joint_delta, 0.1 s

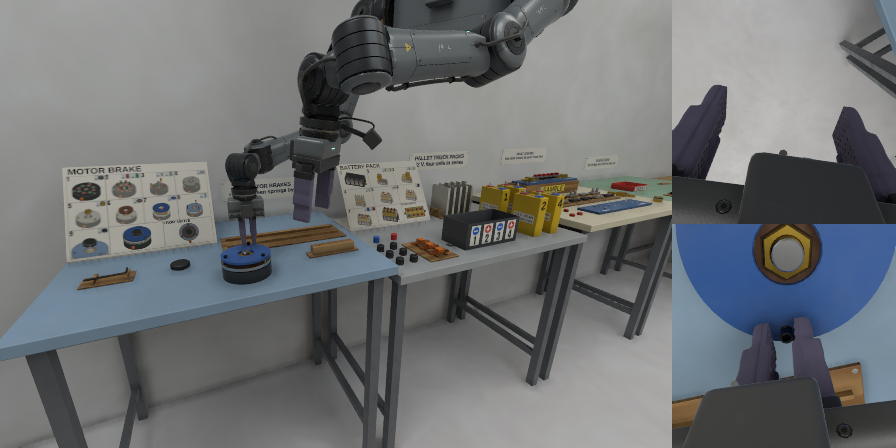R joints 14 9 10 65 -29 -78 -41, 486 -349 919, 0 0 -100, 84 -53 0, 17. L joints 52 -6 -26 38 -76 -67 28, 587 6 1095, 3 -12 -99, -94 -34 1, 82. Torso joints 701. Base. Camera 984 382 1238, -74 -60 -31, -63 78 0

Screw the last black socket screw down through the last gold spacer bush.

R501499504499498504498490 B500500500
